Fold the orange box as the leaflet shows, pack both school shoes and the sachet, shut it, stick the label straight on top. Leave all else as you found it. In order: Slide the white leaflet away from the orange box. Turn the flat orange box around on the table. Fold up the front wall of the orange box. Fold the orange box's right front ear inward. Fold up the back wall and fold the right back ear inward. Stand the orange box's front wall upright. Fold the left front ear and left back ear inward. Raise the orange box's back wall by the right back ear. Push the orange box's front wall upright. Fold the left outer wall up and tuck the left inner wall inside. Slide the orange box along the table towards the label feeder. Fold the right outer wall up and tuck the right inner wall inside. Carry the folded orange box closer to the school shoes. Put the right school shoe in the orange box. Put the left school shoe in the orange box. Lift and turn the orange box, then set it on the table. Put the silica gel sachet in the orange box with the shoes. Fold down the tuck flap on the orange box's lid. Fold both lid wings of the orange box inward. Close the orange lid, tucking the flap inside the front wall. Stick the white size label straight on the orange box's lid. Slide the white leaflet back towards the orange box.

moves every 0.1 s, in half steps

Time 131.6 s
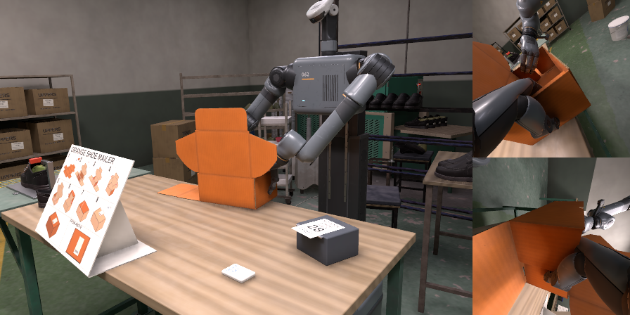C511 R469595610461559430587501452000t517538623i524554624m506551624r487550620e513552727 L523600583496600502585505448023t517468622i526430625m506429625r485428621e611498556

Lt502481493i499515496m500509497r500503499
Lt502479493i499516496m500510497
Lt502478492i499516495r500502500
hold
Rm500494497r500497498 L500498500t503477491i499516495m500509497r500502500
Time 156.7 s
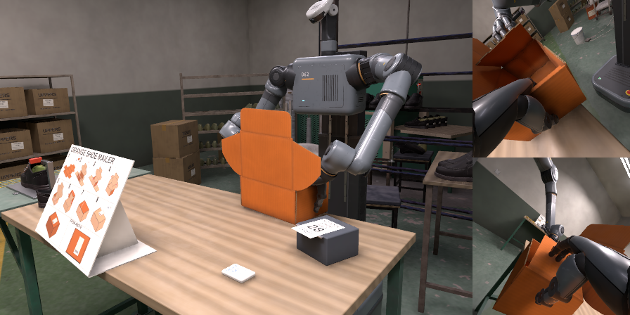C511 R523579594531585458550448431076t517501624i528594625m506593624r483594621e519561715 L560604543500600499566500425004t517462623i525442623m506441624r486441620e630498552

R506546444522492517500
R504550452533490526500i500499500
R503552464541490535500
R506548476546490538500
R510540487543492539500m500499501
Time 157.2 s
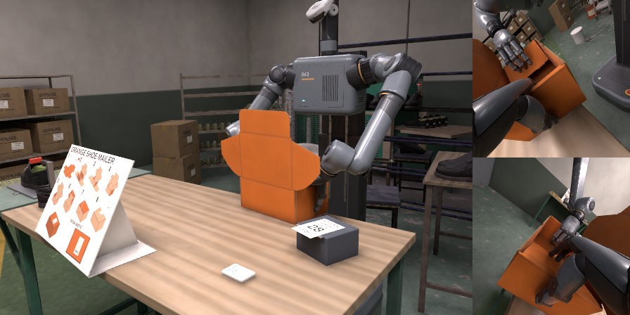C511 R523593585507599492566489425076t517501624i528593625m506594624r483594621e508556695 L560604543500600499566499425004t517462623i525442623m506441624r486441620e630498552

R506524495526496525500
hold
R500502500502500501500i500499500
hold
Rt500502500m500501500r500497500
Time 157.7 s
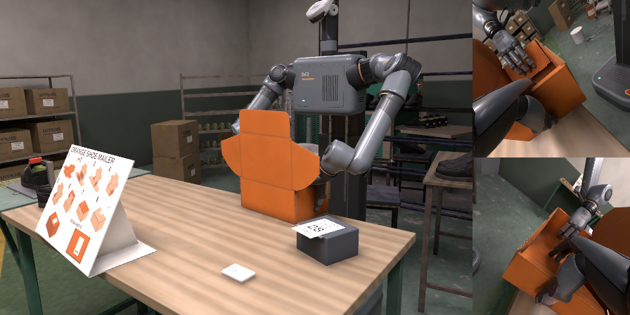C511 R523595585500600500567500425076t517501624i528593625m506593625r483594621e507554689 L560604543500600499566499425004t517462623i525442623m506441624r486441620e630498552

R498506499502500501500t500504500r500495500
R494510501502498501500t500505500i500496500m500499499r500495500
R493512502502498501500t500505501i500495501m500497500
R493512502503498502500t500505501i500494501m500495500r500497500
R494510501t500504500i500494500r500497500
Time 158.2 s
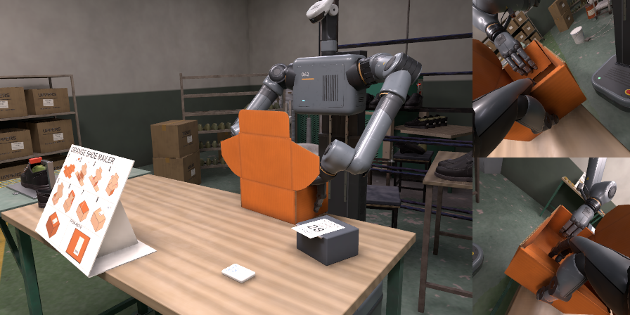C511 R522597586498600501568502426067t517507624i528590625m506591625r484587621e506554689 L560604543500600499566499425004t517462623i525442623m506441624r486441620e630498552

R494510501503500502500i500494500
R495512504r500498500
R495510504t500503500i500495500m500497500r500497500
R495508504t500504500r500496500
R495508504t500504500i500496500m500497500
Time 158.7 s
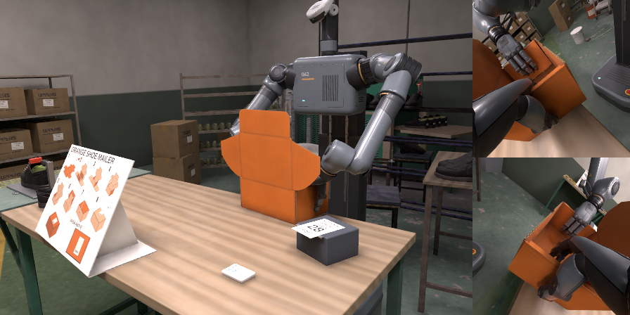C511 R521599587498600502568503426059t517511624i527586625m506587625r484584621e506554689 L560604543500600499566499425004t517462623i525442623m506441624r486441620e630498552

R495508504t500504500i500495500m500497500r500496500
R495508504t500504500i500495500m500497500
R495506504t500504500i500495500m500496500r500496500
R495504504t500504500i500495500r500496500
R495502504t500504499i500495499m500496499r500498500
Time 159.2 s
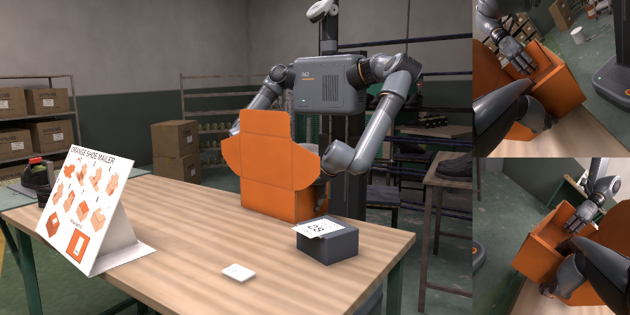C511 R519600588498600502568503426048t517517624i527581625m506582625r485579621e506554691 L560604543500600499566499425004t517462623i525442624m506441624r486441620e630498552

R495500504498500499500t500504499i500494499m500496499
R496498505497500498500t500504499i500494500m500496500r500499500
R496500505m500497500
Rt500503500i500494500m500497500
Rt500504500i499494500m500496500r500499500
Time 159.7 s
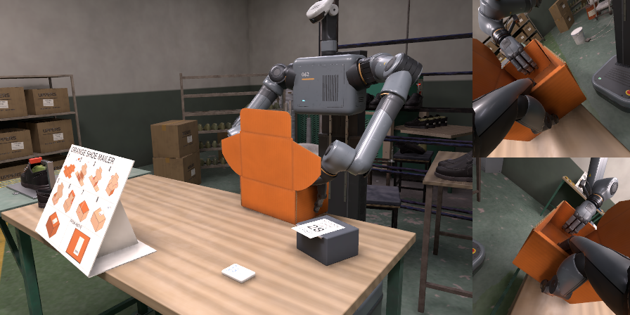C511 R519600589499600501568502426039t517522623i526577625m506578624r485578621e506554692 L560604543500600499566500425004t517462623i525442624m506441624r486441620e630498552

Rt500505499i499493499m500496500 L500500500500500500500i499512496r500502499
Rt500507499i499493499m500496500r500499500
Rt500507499i499492499m500496500r500498500
Rt500507499i499493499m500496499 L501500498
Rt501508498i499492498m500496499r500498500
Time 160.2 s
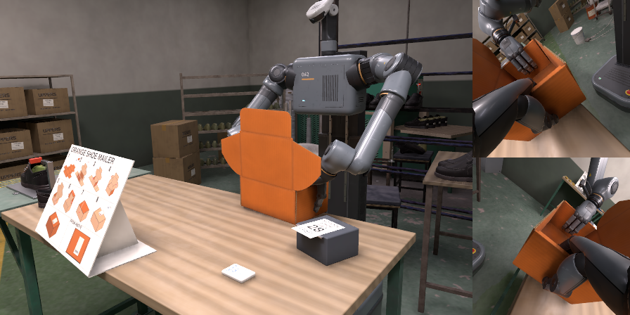C511 R518600589499600501568502426027t517528622i526571625m506572624r485576621e506554692 L560604543500600499566499425004t517461623i525441624m506441624r486441620e630498552

Rt501509498i499491498m500495499r500498500
Rt501510497r500498500
R500498500498500499500t501511497i499491498r500498500
R499498502t501513497i499490498m500496499r500498500
R496498505498500499500t501514497m500495499r500497500
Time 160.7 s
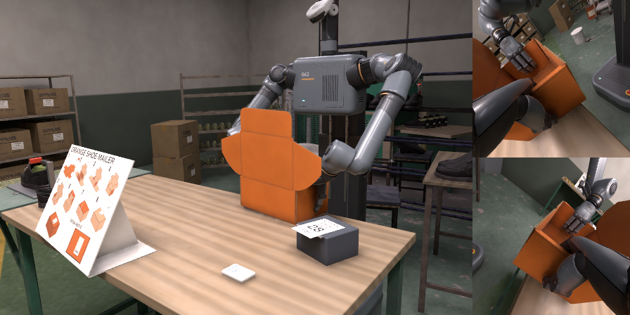C511 R518600589499600500568501426025t517529622i526570624m506571624r485572621e506554693 L560604543500600499566500425004t517461623i525441624m506441624r486441620e630498552

R495498506497500498500t502514496i499489498
R495500506t502515495i499487497m500493498r500497499
R495500506498500499500t502516496i499485497m500492498r500497499
R492498507497500498500 Lt504478490i499514495m500506498
R492498507t502517495i499484496m500491498
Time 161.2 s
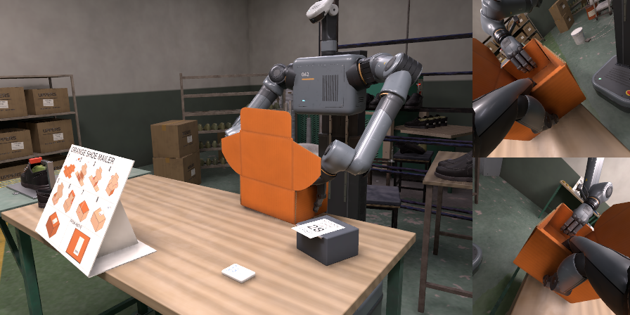C511 R517600590502600497568497426021t517533622i526570625m506570625r485570620e506555695 L560604543500600500566500425004t517461623i525441624m506440624r486441620e630498552

R495498506500500497500t502518494i499482495m500490497
R496498505500500497500t502518493i499482495m500490497r500498500
R498498503497500498500t503519493i499482495m500490497r500498500
hold
R499498502t503520492i499483494m500492497r500498500
